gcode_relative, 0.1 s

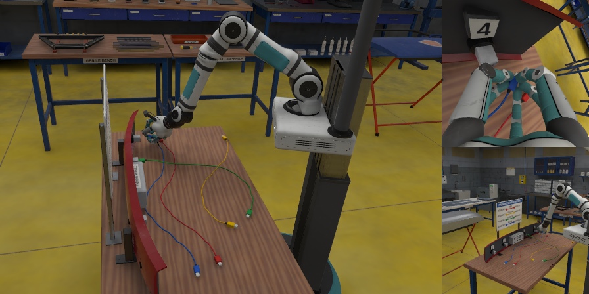R 703 -79 68, 65 -40 -64, -66 -71 -23, 20, tips 0 -19 142, 14 -5 141, 9 12 141, -9 18 143, -17 -9 143. Base. Camera 311 1441 910, 4 -87 -50, -99 -8 7

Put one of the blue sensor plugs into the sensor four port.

G91 G1 X0.1 Y0.0 Z3.1 A0.0 B0.0 C0.0 S16.1
